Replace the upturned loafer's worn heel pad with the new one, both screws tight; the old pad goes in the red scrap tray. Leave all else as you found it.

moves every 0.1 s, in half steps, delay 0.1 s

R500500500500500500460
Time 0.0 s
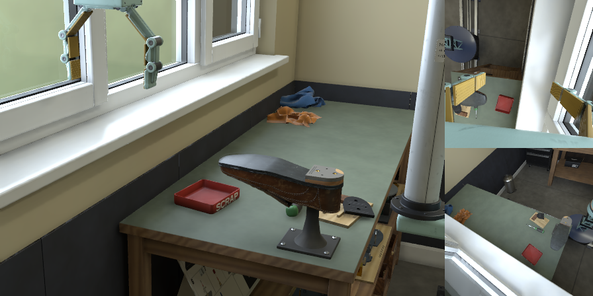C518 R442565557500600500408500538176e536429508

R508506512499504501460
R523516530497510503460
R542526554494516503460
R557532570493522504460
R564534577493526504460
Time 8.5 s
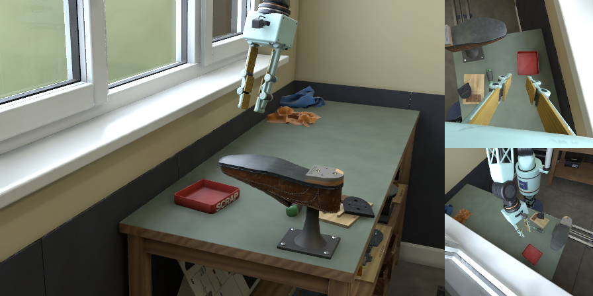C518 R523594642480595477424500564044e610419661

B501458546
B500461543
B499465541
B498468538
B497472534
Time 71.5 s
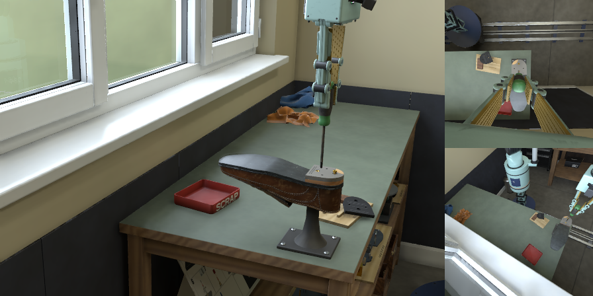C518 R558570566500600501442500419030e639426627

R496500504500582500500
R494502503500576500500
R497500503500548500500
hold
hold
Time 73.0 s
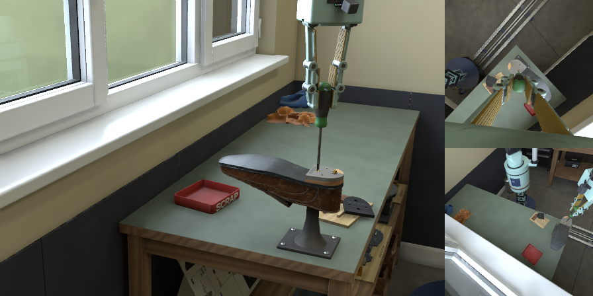C518 R557572566500600501404500474030e638427627

R500508500
hold
hold
R500506500499466501500
R500506500499432501500
R499506499500418500500
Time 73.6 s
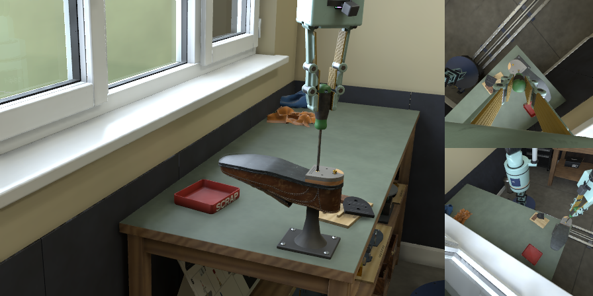C518 R557573566500600501406500465030e637427627

R499506499500418500500
R499506499500418500500
R501506499499418501500
R501506499499418501500
R500504497500416500500
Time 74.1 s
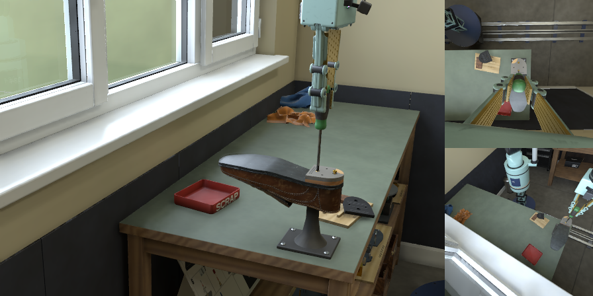C518 R557573566500600500455500411030e637427627

R500502500500418500500
R500502500500418500500
R501502499499418501500
R501502499500418500500
R500502497500418500500
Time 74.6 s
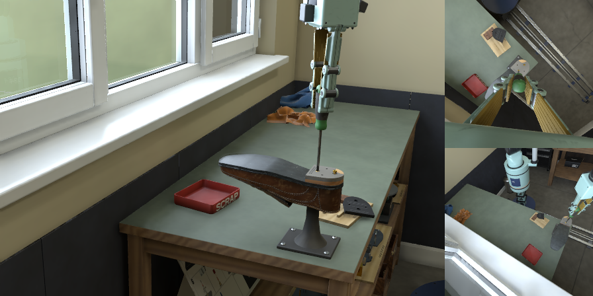C518 R557573566500600499530500405030e637427627

R500502500500418500500
R501502499499420501500
R501502499499420501500
R501502499500418500500
R500502500500418500500
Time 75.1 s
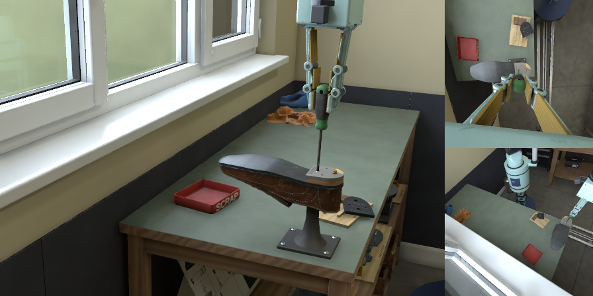C518 R557573565500600500587500451030e637427627

R500502500499418501500
R501502501499418501500
R501502501499420501500
R500502500500420500500
R500502500500418500500
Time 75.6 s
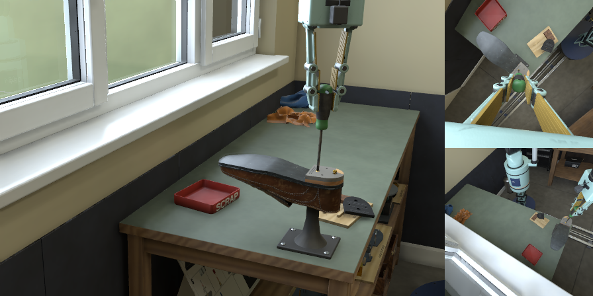C518 R557573566500600500597500525030e637427627

R500502500500418500500
R501502501499418501500
R500502500499420501500
R499502501500420500500
R499502501500418500500
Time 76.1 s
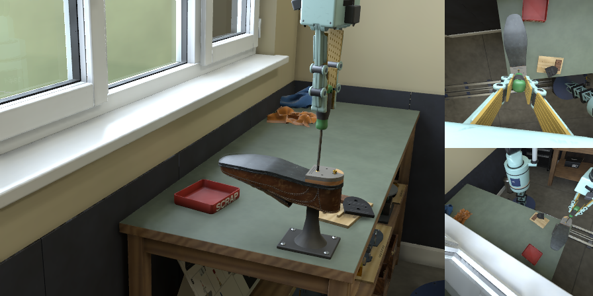C518 R558573566501600500553499584030e637427627

R499502501499418501500
R500502500499418501500
R499502499500418500500
R500502500500424500500
R500496500499454501500
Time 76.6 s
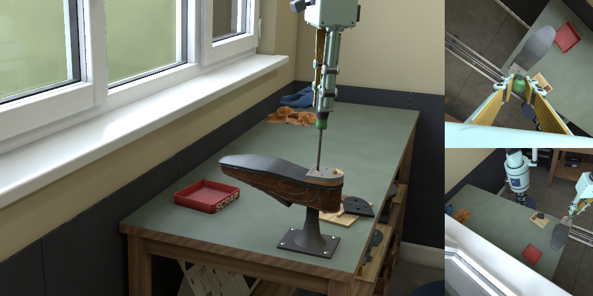C518 R557573566501600501480499598030e637427627

R500490500499490501500
R499488499500532500500
R500494500500564500500
R501498499500578500500
R501500499500580500500
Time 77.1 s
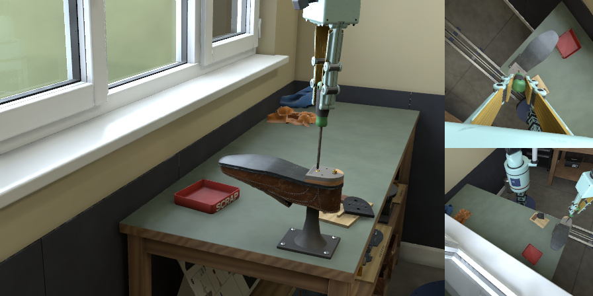C518 R557571566500600501483499599030e638427627

R501498499500580500500
R499500499500582500500
R499500499500582500500
R499500499500580500500
R501498499500580500500
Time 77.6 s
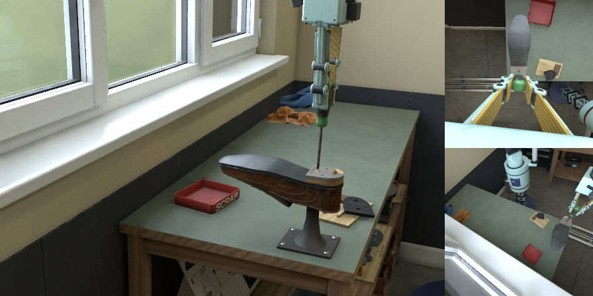C518 R557571566501600500556499583030e638427627

R501498499500582500500
R499500499500582500500
R499500499500580500500
R499500499500580500500
R500498500500580500500
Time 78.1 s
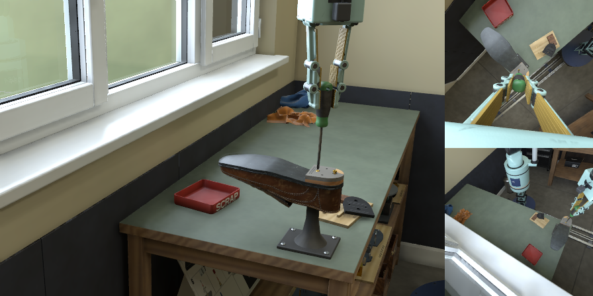C518 R557571565501600500597499522030e638427627

R499500501500582500500
R499500501500582500500
R499500499500582500500
R499498499501580501500
R500500500501580501500
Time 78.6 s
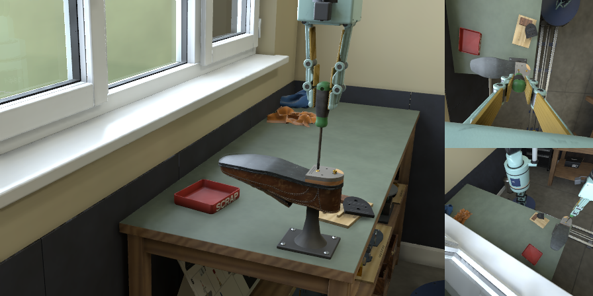C518 R557571565500600499586499449030e638427628

R500500500500582500500
R499500501500582500500
R499498501500582500500
R499500501500580500500
R499500501500580500500
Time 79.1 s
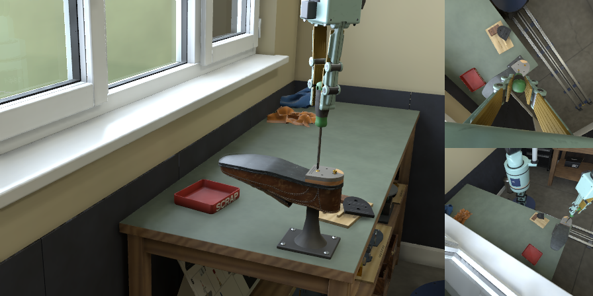C518 R557571565500600500528500404030e638427627

R500500500500582500500
R500498500500582500500
R501498501499582501500
R500500503499580501500
R500500503500580500500
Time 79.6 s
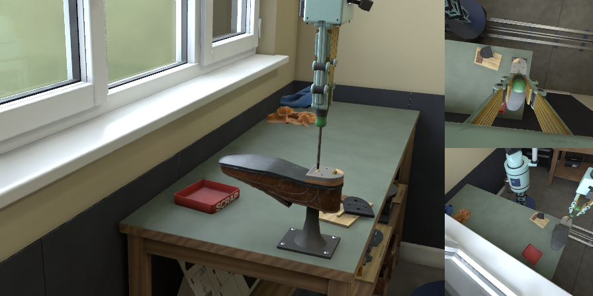C518 R557571566499600500454500411030e638427628

R500500500500582500500
R500500500500582500500
R501498501500576500500
R501500501500546500500
R500500500500516500500
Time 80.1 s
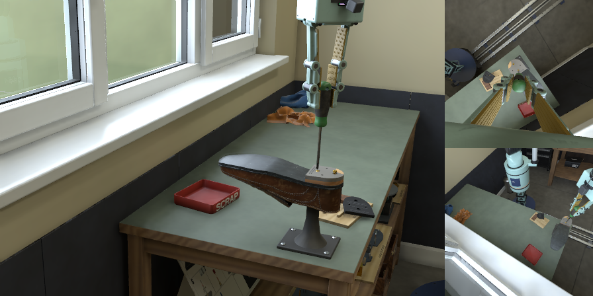C518 R557571566499600500406500466030e638426628

hold
R500500500500500500500
hold
R501500501500502500500
R503502503
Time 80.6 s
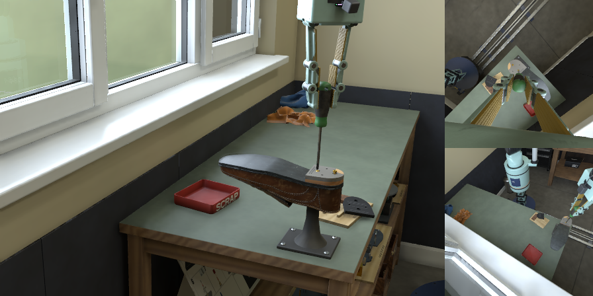C518 R557571566499600500404499473030e638427628

R501508501
R500512500
R500510500
hold
hold
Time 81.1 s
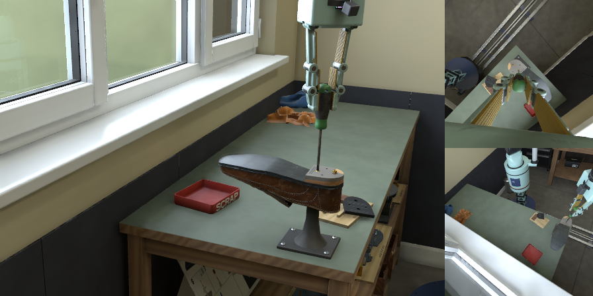C518 R557573566499600500404499474030e638427628

hold
R500504500501466499500
R500504500501432499500
R500504500501418499500
R500504500501418499500
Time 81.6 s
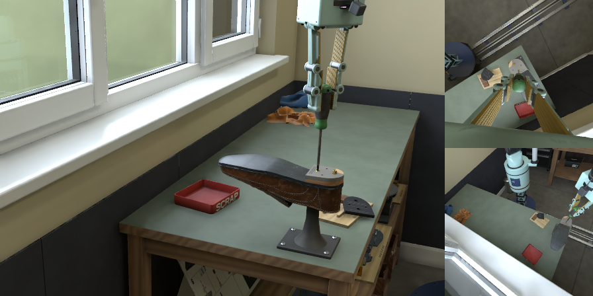C518 R557573566499600500417499445030e638427627

R500504500501418499500
R500504500501418499500
R501504499501418499500
R501504499501418499500
R501504499501416499500
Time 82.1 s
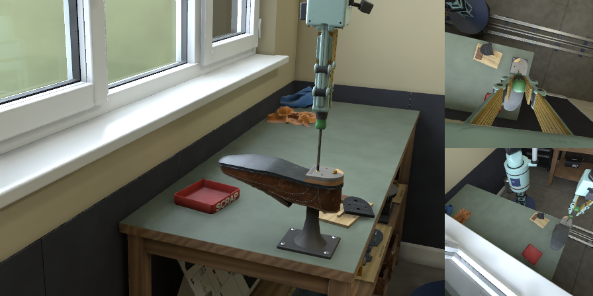C518 R557573566499600500477500403030e637427628

R500504500501416499500
R500504500501418499500
R501504501500418500500
R503504500500418500500
R503504500501418501500
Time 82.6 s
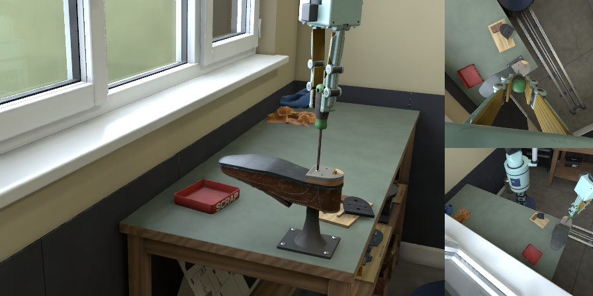C518 R557573566500600499550499413030e637427628

R501504499503416500500
R500504500501416499500
R500504500501418499500
R500504500500418500500
R501504501501418501500
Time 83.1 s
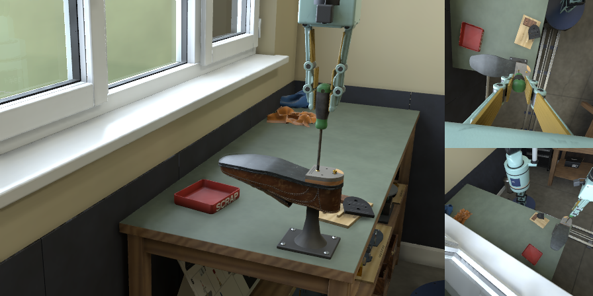C518 R557573566500600499596500471030e637427628

R501504501500416500500
R500504500500418500500
R500504500500418500500
R500504500501418501500
R501504501500416500500
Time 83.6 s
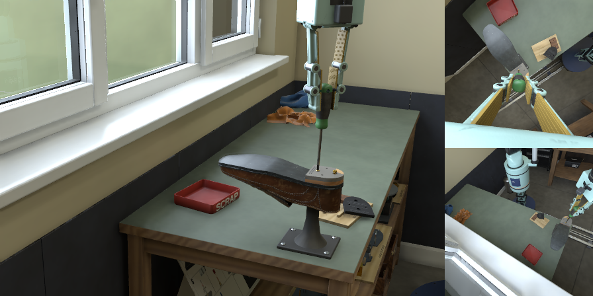C518 R557573566501600500589500545030e637427628

R501504501500416500500
R500504500500418500500
R500504500500418500500
R500504500500418500500
R501504501500418500500
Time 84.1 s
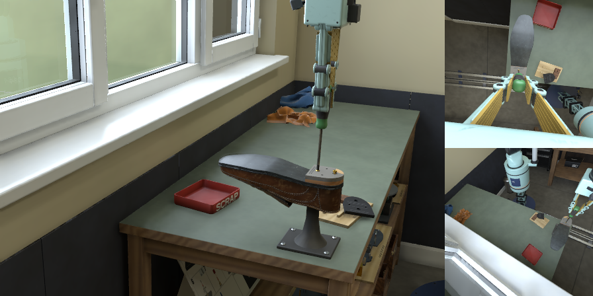C518 R557573566501600500534499594030e637427627

R501504501500418500500
R500504500500416500500
R499502501500422500500
R500496500500450500500
R500490500500486500500
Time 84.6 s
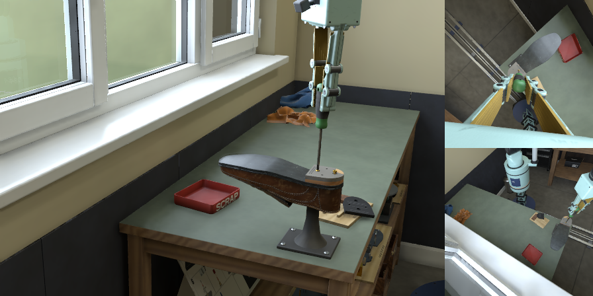C518 R557572566500600500464500593030e637427627

R501490499500532500500
R500496500500566500500
R500500500500578500500
R500500500500580500500
R501498499500580500500
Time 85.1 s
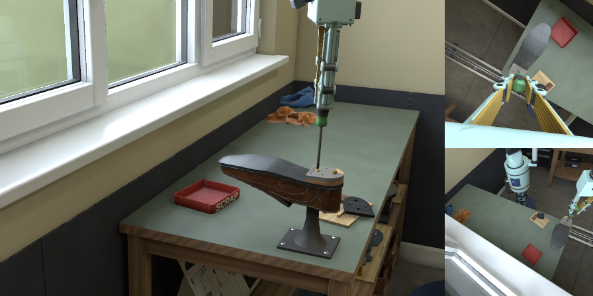C518 R557571566500600500514500599030e638426628

R500498497500580500500
R500500497500580500500
R499500499500582500500
R500500500500580500500
R500498500500580500500
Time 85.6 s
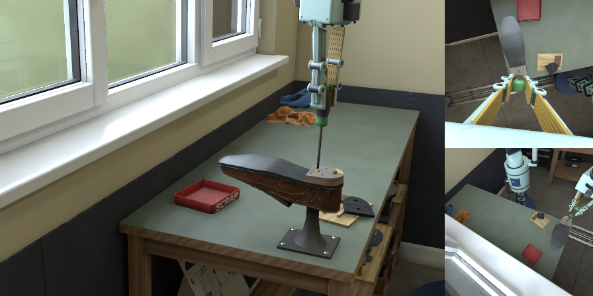C518 R557571566500600500573500568030e638426628

R500500500500582500500
R499500499500582500500
R499500499500580500500
R500498500500580500500
R500500500500582500500
